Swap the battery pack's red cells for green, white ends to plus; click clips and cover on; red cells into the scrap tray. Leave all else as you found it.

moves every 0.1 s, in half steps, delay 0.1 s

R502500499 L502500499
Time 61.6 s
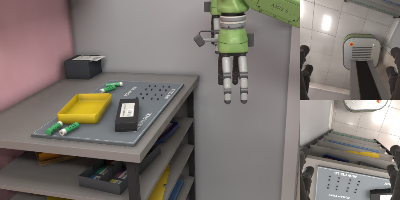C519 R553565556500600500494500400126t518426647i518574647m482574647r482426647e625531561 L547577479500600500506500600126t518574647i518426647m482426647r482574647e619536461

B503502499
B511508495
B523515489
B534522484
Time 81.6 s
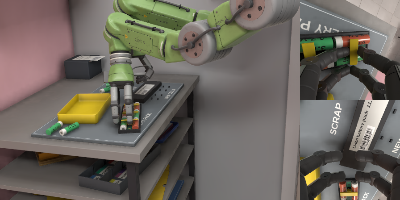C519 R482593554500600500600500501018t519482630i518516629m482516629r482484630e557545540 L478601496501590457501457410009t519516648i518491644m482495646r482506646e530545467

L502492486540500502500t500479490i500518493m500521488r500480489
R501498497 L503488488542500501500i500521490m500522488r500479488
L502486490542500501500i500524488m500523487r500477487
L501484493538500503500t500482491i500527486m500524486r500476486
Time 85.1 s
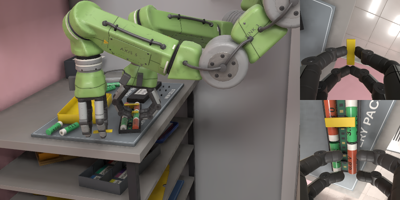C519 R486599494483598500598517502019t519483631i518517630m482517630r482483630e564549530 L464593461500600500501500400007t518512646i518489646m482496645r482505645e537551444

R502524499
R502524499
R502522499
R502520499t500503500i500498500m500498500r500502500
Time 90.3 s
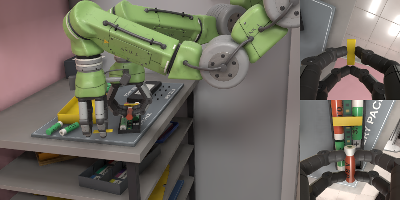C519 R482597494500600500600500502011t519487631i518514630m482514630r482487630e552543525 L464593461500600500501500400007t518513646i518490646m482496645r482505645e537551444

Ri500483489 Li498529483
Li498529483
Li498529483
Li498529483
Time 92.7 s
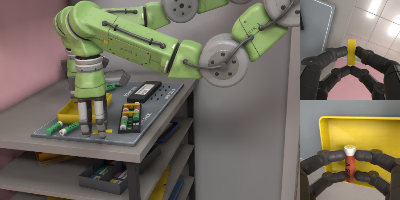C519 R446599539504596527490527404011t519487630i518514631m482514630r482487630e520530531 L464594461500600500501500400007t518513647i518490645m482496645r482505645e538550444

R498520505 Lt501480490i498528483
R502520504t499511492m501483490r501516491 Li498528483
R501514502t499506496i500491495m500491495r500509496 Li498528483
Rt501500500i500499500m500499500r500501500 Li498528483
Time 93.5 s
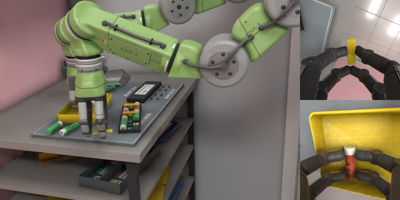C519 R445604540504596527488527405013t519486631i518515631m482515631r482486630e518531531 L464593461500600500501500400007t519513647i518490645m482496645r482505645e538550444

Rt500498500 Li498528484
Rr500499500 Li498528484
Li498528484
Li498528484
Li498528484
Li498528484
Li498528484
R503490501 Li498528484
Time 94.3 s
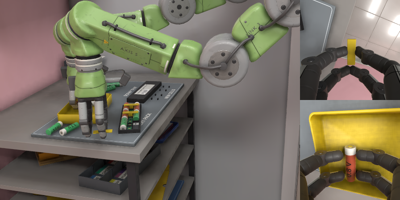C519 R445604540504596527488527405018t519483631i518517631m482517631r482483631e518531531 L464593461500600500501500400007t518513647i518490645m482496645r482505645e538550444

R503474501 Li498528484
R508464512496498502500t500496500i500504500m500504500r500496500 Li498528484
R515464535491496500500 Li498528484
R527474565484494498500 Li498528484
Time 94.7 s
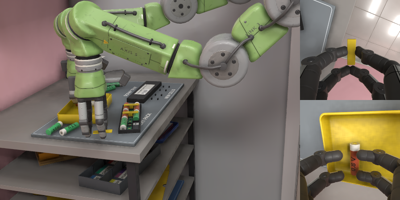C519 R446598543503597525490525404023t519480631i518519631m482519631r482481631e521530533 L464594461500600500501500400007t518513647i518490645m482496645r482505645e538550444

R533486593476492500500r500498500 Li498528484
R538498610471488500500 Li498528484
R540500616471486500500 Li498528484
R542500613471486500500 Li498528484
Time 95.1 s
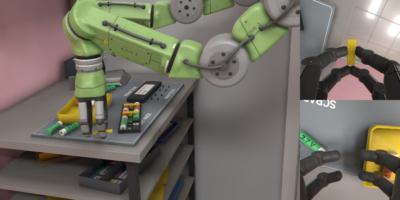C519 R452597561502600508496508400025t519479631i518521631m482521631r482479631e527532542 L464593461500600500501500400007t518513647i518490645m482496645r482505645e537550444

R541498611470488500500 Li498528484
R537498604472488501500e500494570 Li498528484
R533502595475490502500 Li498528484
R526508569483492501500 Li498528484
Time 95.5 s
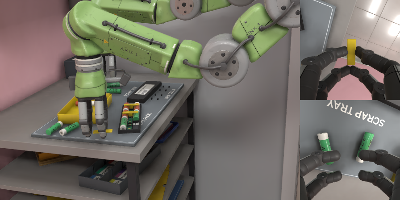C519 R460597583502599487506487401026t519479631i518521631m482521631r482479631e529532557 L464594461500600500501500400007t518513647i518490645m482496645r482505645e537551444

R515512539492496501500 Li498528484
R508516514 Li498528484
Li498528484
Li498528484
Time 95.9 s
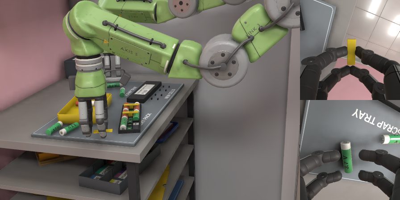C519 R462600591501598481508481402026t519479631i518521631m482521631r482479631e529531564 L464593461500600500501500400007t518513647i518490645m482496645r482505645e537551444

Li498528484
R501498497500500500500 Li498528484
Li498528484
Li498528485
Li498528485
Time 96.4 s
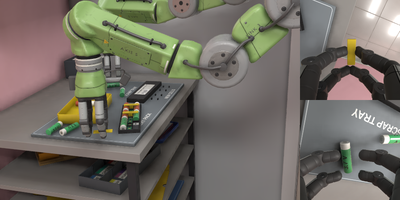C519 R462600590501598481508481402026t519479631i518521631m482521631r482479631e529531564 L464593461500600500501500400007t518513647i518490645m482496645r482505645e537551444

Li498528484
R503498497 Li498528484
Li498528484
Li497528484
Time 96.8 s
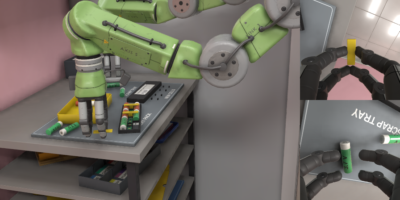C519 R462600590501598481508481402026t519479631i518521631m482521631r482479631e529531564 L464593461500600500501500400007t518513647i518490646m482496645r482505645e537551444

Li497528484
Li497528484
R502500499 Li497528484
R503508501500494500500 Li497528484
R502516505500488500500 Li497528484
R502524504 Li497528484
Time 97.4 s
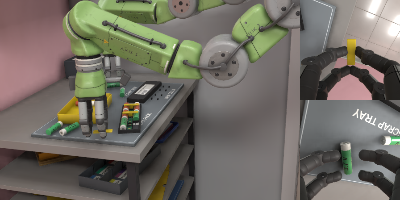C519 R462601590502598481511481403026t519479631i518521631m482521631r482479631e528532564 L464593461500600500501500400007t518513647i518490646m482496645r482505645e537551444

R501524502 Li497528484
R502516499 Li497528484
R502504499 Li497528484
Li497528484
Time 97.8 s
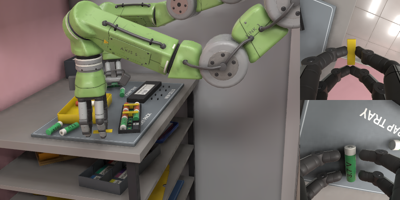C519 R462606591503598481514481403026t519479631i518521631m482521631r482479631e527533565 L464593461500600500501500400007t518513647i518490646m482496645r482505645e537551444

Rt500504500i500497500m500497500r500503500 Li497528484
Rt500506500i500495500m500495500r500505500 Li497528484
Ri500495500m500495500r500505500 Li497528484
Rt500503500i500495500m500495500r500505500 Li497528484
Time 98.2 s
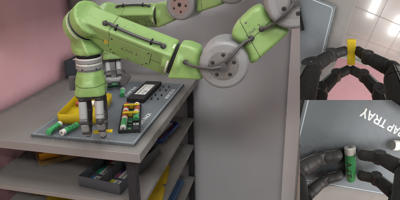C519 R462606591502598481513481403018t519483631i518518631m482518631r482482631e527533565 L464593461500600500501500400007t518513647i518490646m482496645r482505645e537551444

Rt500502500i500495500m500495500r500505500 Li497528484
Rt500502500i500495500m500495500r500505500 Li497528484
Rt500503500i500498500m500500499r500505500 Li497528484
Rt500500499i500498498m500498498r500502498 Li497528484
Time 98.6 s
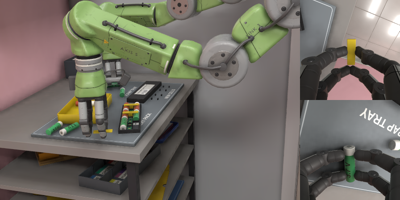C519 R462605591502598481513481403011t519486631i518513631m482513631r482486631e527533565 L464593461500600500501500400007t518513647i518490646m482496645r482505645e537551444

Rt500503498i500493496m500493496r500507496 Li497528484
Rt500505496i500488493m500487494r500511493 Li497528484
Rt500507496i500487493m500486493r500513493 Li497528484
Rr500513492 Li497528484
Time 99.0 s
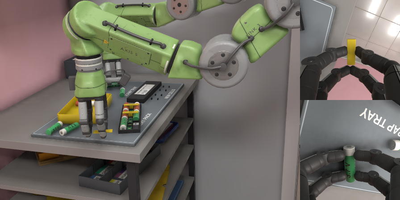C519 R462606591502598481514481403011t519486630i518513631m482514630r482486631e527533565 L464593461500600500501500400007t518513647i518490646m482496645r482505645e537551444

Li497528484
Li497528484
Li497528484
R502496499 Li497528484
R502480499 Li497528484
R504464494500498500500 Li497528484
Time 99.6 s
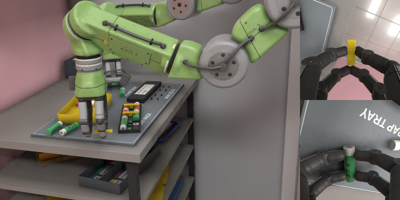C519 R462605591502598481514481403011t519486631i518513631m482513630r482486631e527533565 L464593461500600500501500400007t518513647i518490646m482496645r482505645e537551444

R507458473502488504500 Li497528484
R515466445505478506500 Li497528484
R523480413507464510500 Li497528484
R529492388508454512500 Li497528484
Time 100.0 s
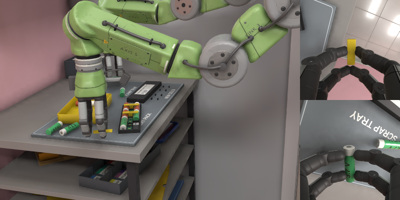C519 R463598586501599483522483404011t519486631i518513631m482513630r482486631e532533561 L464593461500600500501500400007t518513647i518490646m482496645r482505645e537551444

R532498376509450511500 Li497528484
R532500374509450511500 Li497528484
R530500375509448511500 Li497528484
R531500377509448509500 Li497528484
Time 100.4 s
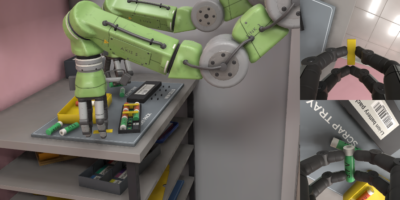C519 R470597559497600491558495419011t519486631i518513631m482513630r482486631e548542543 L464593461500600500501500400007t518513647i518490646m482496645r482505645e537551444

R531500377510448509500 Li497528484
R532502374512448508500 Li497528484
R531500377512448508500 Li497528484
R531500377511448506500t500507495m500488494r500514491 Li497528484
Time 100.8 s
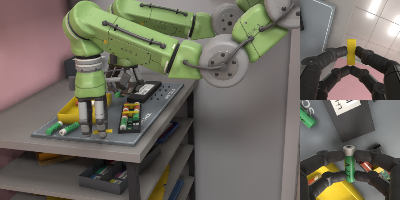C519 R476597533492600498584506446011t519486631i518513631m482513630r482486631e559545535 L464593461500600500501500400007t518513647i518490646m482496645r482505645e537551444

R531500377513448505500 Li497528484
R531500379513450505500 Li497528484
R529500384512452503500 Li497528484
R527500394512456501500 Li497528484
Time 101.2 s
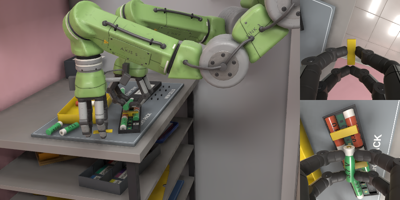C519 R482597511488599504596512477011t519486630i518513631m482513631r482486631e562546532 L464593461500600500501500400007t518513647i518490646m482496645r482505645e537551444

R519506426509468500500 Li497528484
R512510458504482500500 Li497528484
R505508482 Li497528484
Li497528484
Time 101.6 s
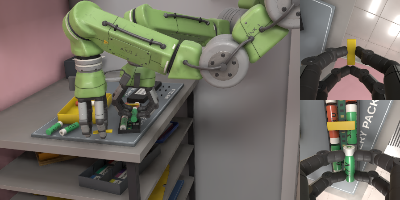C519 R486599494486599509599514501011t519486630i518513631m482513631r482486631e561547527 L464593461500600500501500400007t518513647i518490646m482496645r482505645e537551444

Li497527484
R503498501 Li497527484
Li497527484
Li497527485
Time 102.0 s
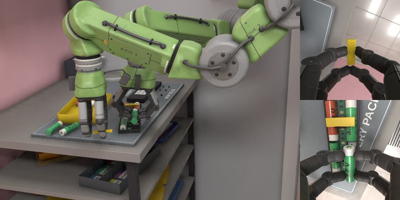C519 R486599494486599508599514502011t519486630i518513631m482513631r482486631e561547527 L464593461500600500501500400007t518513647i518490645m482496645r482505645e537551444

Lt501479490i497527485
R502500504 Li497527485
Li497527485
R503498501 Li497527485
Li497527485
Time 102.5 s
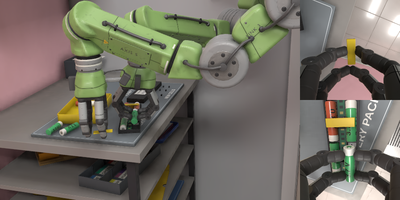C519 R486599494486599508599514502011t519486630i518513631m482513631r482486631e561547527 L464593461500600500501500400007t520513647i518490645m482496645r482505645e537551444

Li497527485
R503504501500498500500 Li497527485
R503512501 Li497527485
R503518501 Li497527485
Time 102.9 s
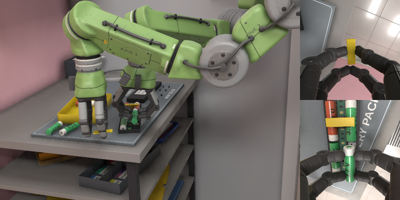C519 R486599494486599508599514502011t519486630i518513631m482513631r482486631e561547527 L464593461500600500501500400007t520513647i518490645m482496645r482505645e537551444

R503520501 Li497527485
R503516501 Li497527485
R503508497498500501500 Li497527485
R502500495496500502500 Lt499479489i497527485
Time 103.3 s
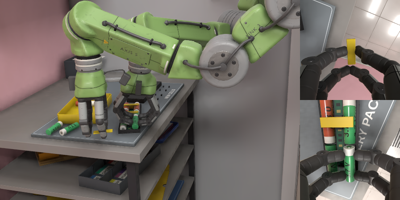C519 R486603494486599508599514502011t519486630i518513631m482513631r482486631e561548527 L464593461500600500501500400007t520513647i518490645m482496645r482505645e537551444

R503500497492500501500 Li497527485
R502500499489500500500 Li498527485
R503502501488500499500 Li498527485
R503502501491500500500t500503498i500494497m500494497r500508496 Li498527485
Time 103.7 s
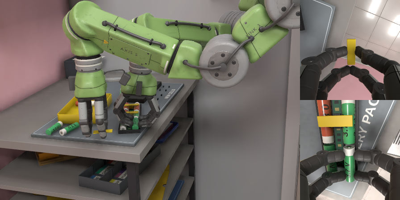C519 R486604493486599503599514502011t519486630i518513631m482513631r482486631e562549528 L464593461500600500501500400007t519513647i518490645m482496645r482505645e537551444

Rt500499500i500499500m500499500r500501500 Li498527485
R502500499498500501500i500501500m500501500r500499500 Li498527485
Rt500498500i500502500m500502500r500498500 Li498527485
Rt500498500i500503500m500503500r500497500 Li498527485
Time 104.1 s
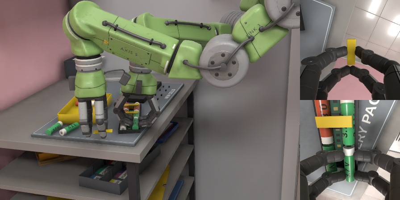C519 R486604493486599499599514501012t519485630i518513631m482513631r482486631e563549529 L464593461500600500501500400007t519513647i518490645m482496645r482505645e537551444

Rt500497500i500504500m500503500r500497500 Li498527485
Rt500498500 Li498527485
Rt500499500i500503501 Li498527485
R503492501 Li498527485
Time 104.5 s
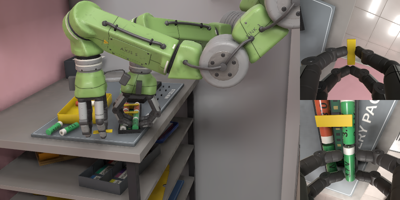C519 R486604493486599499599514501018t519482630i518516630m482516631r482483631e563549529 L464593461500600500501500400007t519513647i518490645m482496645r482505645e537551444

R503480501i500502501 Li498527485
R494474501i500501500m500501500 Li498527485
R478480501502500499500 Li498527485
R474494501i500500499r500500499 Li498527485
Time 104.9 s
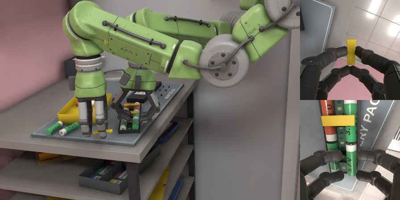C519 R485601493486599499599514501020t519482630i518518631m482517631r482482631e562548529 L464593461500600500501500400007t519513647i518490645m482496645r482505645e537551444

R483508501 Li498527485
R494518501 Li498527485
R500520500501500502500 Li498527485
R504524500i500500501 Li498527485
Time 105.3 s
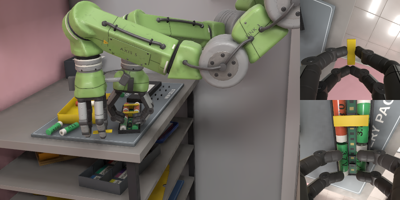C519 R481602493486599500599514501019t519482630i518517629m482517630r482483630e559548527 L464593461500600500501500400007t519513647i518490645m482496645r482505645e537551444

R504530500 Li498527485
R503532501 Li498527485
Ri500503505m500504505 Li498527485
Ri500504507m500506507 Li498527485
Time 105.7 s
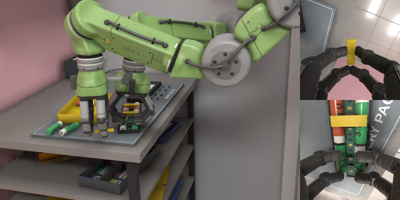C519 R482603493486599500599514501016t519482630i518515626m482514626r482483630e558548527 L465593461499600500501500400007t519513647i518490645m482496645r482505645e537551444

Ri500505508 Li498527485
Ri500506509m500507509 Li498527485
R501522502i500507509m500508509 Li498527485
R501508502i500507509m500509509 Li498527485
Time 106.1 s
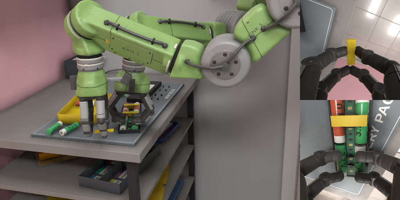C519 R482603493486599500599514501017t519482630i518515627m482514627r482483630e558548527 L465593461499600500501500400007t519513647i518490645m482496645r482505645e537551444

R501496502t500498500i500510508m500511508r500498500 Li498527485
R503486501m500512506 Li498527485
R505478502i500509504 L504498509i498527485
R507468506 L512496523i498527485
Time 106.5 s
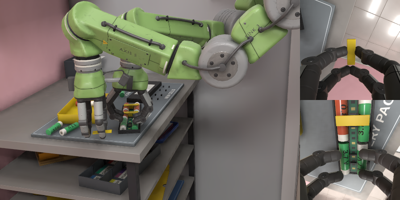C519 R481600493487599500599513501026t519481630i518523635m482524635r482481630e558547527 L464594461500600500501500400007t519513647i518490645m482496645r482505645e537551444

R509464525t500502500i500495496m500495496r500502500 L524496544500502500500i498527485
R507468554499500498500i500493495m500492495r500502500 L532498567i498527485
R505480585500500496500i500493495m500492495 L536500587500504500500i498527485
R504490608499500494500 L539500598500504500500i498527485
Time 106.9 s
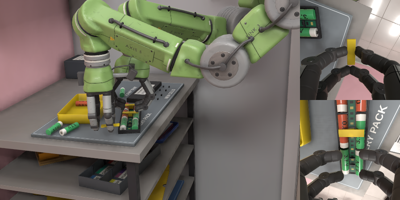C519 R482594500487599500599513501022t519482630i518520632m482521632r482482630e560546529 L469593471500600500500500400007t519513647i518490645m482496645r482505645e538551446

R507498619501500493500 L539500597500504500500i498527485
R508500621501500493500m500499500 L536502585500504500500t500475486i498532480m500531479r500469479
R508500621501500493500 L528508562t500471483i498537476m500536474r500464474
R508500621501500493500 L516514532t500468480i498541470m500540468r500460469
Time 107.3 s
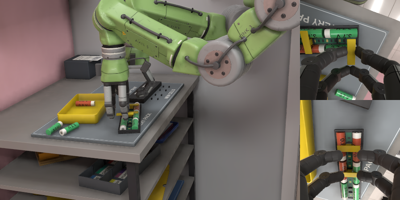C519 R483593529492600499600508501019t519483630i518518630m482518631r482483630e563546536 L477594492500600499497499400007t519512646i518490645m482496645r482505645e539552451

R508500621502500495500 L508514512i498541471m500539469r500461470
R507498619502500495500 Lt500474486i498534479m500533478r500468478
R508500617504500494500 Lt500480490i498527486m500525485r500475485
R508500610504500494500 Li498527486
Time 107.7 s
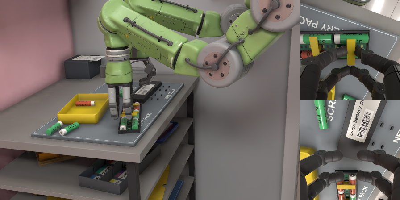C519 R485593551496600499600504501019t519483630i518518630m482518631r482483630e562545539 L477596494500600500497500400007t519512646i518490645m482496645r482505645e539553452

R507500593502500495500 Li498527485m500526484
R503498566 Li498528485
R504498538 Li498528485
R502498514504500498500 Li498528485
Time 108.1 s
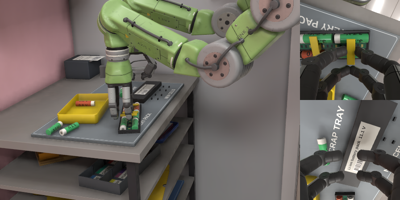C519 R486594569499600499600501501019t519483630i518518630m482518631r482483630e558545543 L477596494500600500497500400007t519512646i518490646m482496645r482505645e539553452

Li498528485
Li498528484
R501498497500500500500 Li498528484
Li498528484
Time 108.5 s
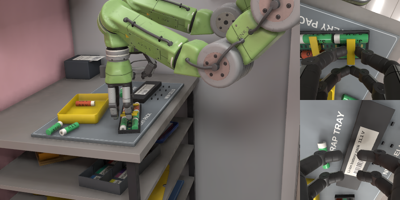C519 R486593569500600500600500502019t519483630i518518630m482518631r482483630e557545544 L477596493500600500497500400007t519512646i518490646m482496645r482505645e539553452

Li498528484
L502504499i498528484
L502512499i498528484
L502518499t500480490i498528484
L501520497500498500500i498528484
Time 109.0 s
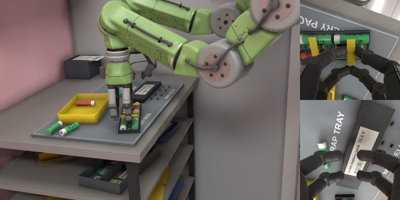C519 R486593570500600500600500501019t519483630i518518630m482518631r482483630e557545544 L477597494500600500497500400007t519512646i518490646m482496645r482505645e539554452

L501516497i498528484
Li498528484
Lt500478488i498530482m500529481r500472482
Lt500474485i498535478m500533476r500467477
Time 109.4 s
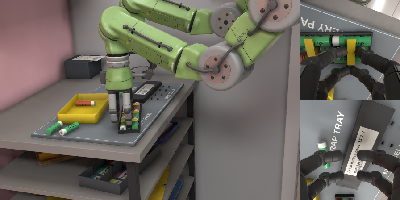C519 R486593570500600500600500501019t519483630i518518630m482518631r482483630e557545544 L477600494500600500498500400007t519513646i518490645m482496645r482505645e539555451

Lt500470482i498540473m500538471r500462472
Lt500484492i499522489m500521488r500479488
Lt500501500i500500501m500500501r500500501
Li500499500m500499500r500501500
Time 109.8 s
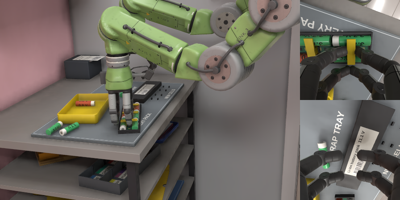C519 R486593570500600500600500501019t519483630i518518630m482518631r482483630e557545544 L477600494500600500498500400007t519513646i518490645m482495646r482505645e539555451

Lt500501500i500498500m500499500r500501500
L502502499t500501500i500498500m500499499r500501499
Lt500502500i500498500m500498499r500502499
Lt500505500i500494500m500491500r500508500
